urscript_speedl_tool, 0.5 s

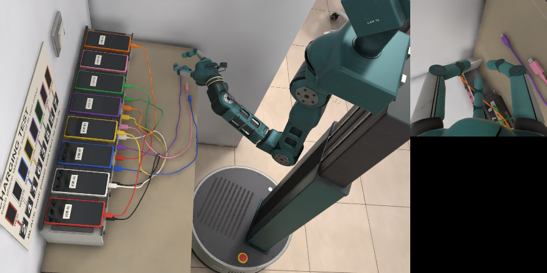R 108 1129 913, -65 43 62, -23 68 -70, 36, tips 0 -26 152, 23 13 152, -23 13 152. Base. Camera 1228, 15 87 47, 99 -17 0

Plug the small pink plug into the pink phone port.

speedl(in_tool([0.048, 0.071, -0.055, -0.26, 1.04, -0.34]), a=5)
rq_move(192)
set_thumb([0.000, 0.000, 0.000])
set_index([0.000, 0.000, 0.000])
set_middle([0.000, 0.000, 0.000])
set_base([0.000, 0.000, 0.000])
